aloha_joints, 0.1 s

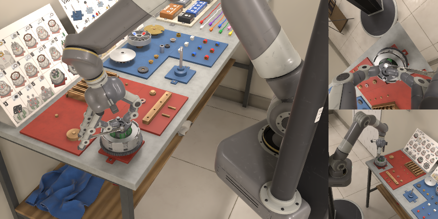R joints -31 29 17 103 -42 80 -43, 427 290 123, -7 -32 -94, 21 92 -33, 14, tips 0 -20 158, 30 134 148, 0 17 160, -30 124 157. Torso joints 753. Base. Camera -368 688 862, 65 -45 -61, -56 -83 1
[-0.542, 0.508, 0.292, 1.791, -0.733, 1.394, -0.748, 0.09, 0.000, -0.020, 0.158, 0.030, 0.134, 0.148, 0.000, 0.017, 0.160, -0.030, 0.124, 0.157, 0.753, 0.000, 0.000, 0.000]

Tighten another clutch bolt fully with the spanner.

[-0.468, 0.435, 0.329, 1.892, -0.612, 1.193, -0.718, 0.09, 0.000, -0.020, 0.158, 0.030, 0.125, 0.156, 0.000, 0.017, 0.160, -0.030, 0.124, 0.158, 0.753, 0.000, 0.000, 0.001]
